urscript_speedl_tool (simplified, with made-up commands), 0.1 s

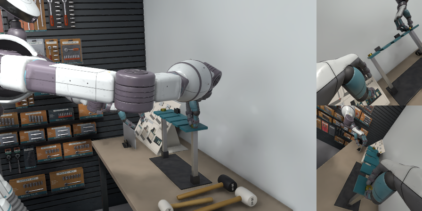R 141 402 1424, -1 100 -1, -21 1 98, 16, tips 21 40 153, 29 77 154, 6 75 154. L -133 490 1787, 56 82 6, -82 57 -10, 34, tips 21 -31 153, 29 -85 154, 6 -85 154. Base. Camera 693, -1 22 98, 100 4 0

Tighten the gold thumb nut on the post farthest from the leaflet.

right: speedl(in_tool([0.000, 0.000, 0.000, -0.01, 0.00, 0.61]), a=5)
right: rq_move(255)
right: set_thumb([-0.009, -0.010, 0.010])
right: set_index([0.000, 0.000, 0.000])
right: set_middle([0.000, 0.000, 0.000])
left: speedl(in_tool([0.000, 0.000, 0.000, 0.00, 0.00, 0.00]), a=5)
left: rq_move(182)
left: set_thumb([0.000, 0.000, 0.000])
left: set_index([0.000, 0.000, 0.000])
left: set_middle([0.000, 0.000, 0.000])
set_base([0.000, 0.000, 0.00])
